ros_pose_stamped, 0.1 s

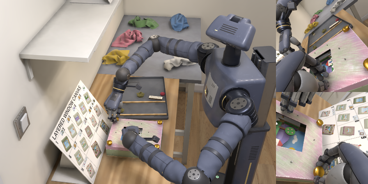R 545 -132 85, 1 -1 -100, 58 82 0, 18, tips 15 30 124, 24 62 125, 7 62 125, -10 42 57, -22 41 52. L 469 55 86, -1 -27 -96, 8 96 -27, 3, tips 15 -39 124, 23 -57 126, 6 -56 126, -10 -40 67, -22 -39 60. Base. Camera 554 1149 1165, -8 -81 -59, -99 11 -2
right_pose: {position: {x: 0.5448, y: -0.1319, z: 0.0853}, orientation: {x: 0.303, y: 0.953, z: -0.001, w: 0.004}}
right_gripper: {position: 0.0178}
right_thumb: {thumb_x: 0.0147, thumb_y: 0.0296, thumb_z: 0.1245}
right_index: {index_x: 0.0241, index_y: 0.0624, index_z: 0.1253}
right_middle: {middle_x: 0.0067, middle_y: 0.0625, middle_z: 0.1247}
right_ring: {ring_x: -0.0099, ring_y: 0.0416, ring_z: 0.0566}
right_little: {little_x: -0.0217, little_y: 0.0415, little_z: 0.0516}
left_pose: {position: {x: 0.4693, y: 0.0547, z: 0.0859}, orientation: {x: -0.041, y: -0.990, z: 0.135, w: 0.001}}
left_gripper: {position: 0.0028}
left_thumb: {thumb_x: 0.0152, thumb_y: -0.0386, thumb_z: 0.1241}
left_index: {index_x: 0.0233, index_y: -0.0566, index_z: 0.1256}
left_middle: {middle_x: 0.0063, middle_y: -0.0562, middle_z: 0.1256}
left_ring: {ring_x: -0.0098, ring_y: -0.0402, ring_z: 0.0665}
left_little: {little_x: -0.0216, little_y: -0.0394, little_z: 0.0596}
base: {forward: 0.0000, left: 0.0000, turn_left: 0.000}

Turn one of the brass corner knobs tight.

right_pose: {position: {x: 0.5471, y: -0.1310, z: 0.0844}, orientation: {x: 0.433, y: 0.901, z: 0.001, w: -0.001}}
right_gripper: {position: 0.0033}
right_thumb: {thumb_x: 0.0171, thumb_y: 0.0427, thumb_z: 0.1211}
right_index: {index_x: 0.0228, index_y: 0.0558, index_z: 0.1234}
right_middle: {middle_x: 0.0065, middle_y: 0.0580, middle_z: 0.1229}
right_ring: {ring_x: -0.0100, ring_y: 0.0435, ring_z: 0.0556}
right_little: {little_x: -0.0214, little_y: 0.0415, little_z: 0.0515}
left_pose: {position: {x: 0.4686, y: 0.0567, z: 0.0703}, orientation: {x: -0.042, y: -0.990, z: 0.132, w: 0.006}}
left_gripper: {position: 0.0253}
left_thumb: {thumb_x: 0.0144, thumb_y: -0.0160, thumb_z: 0.1275}
left_index: {index_x: 0.0229, index_y: -0.0561, index_z: 0.1254}
left_ring: {ring_x: -0.0099, ring_y: -0.0402, ring_z: 0.0669}
left_little: {little_x: -0.0212, little_y: -0.0396, little_z: 0.0597}
